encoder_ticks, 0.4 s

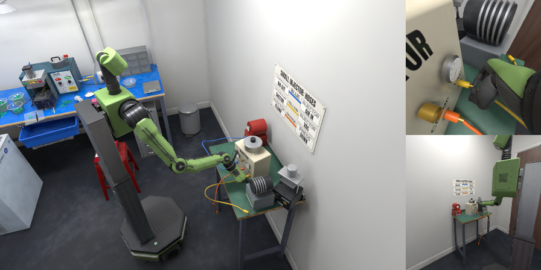R joints 12 31 66 -59 110, 514 -505 838, 49 9 -86, -17 -97 -20, 0, tips 17 40 106, 19 55 107, 6 45 63, -10 43 56. Torso joints 826. Base. Camera -264 -1254 2131, 42 63 -65, 79 -60 -7
2183,2399,2796,1378,3305,0,17,40,106,19,55,107,6,45,63,-10,43,56,826,0,0,2048

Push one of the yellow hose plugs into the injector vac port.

2207,2396,2764,1394,3290,0,22,62,90,24,34,92,6,45,63,-10,43,56,826,0,0,2048
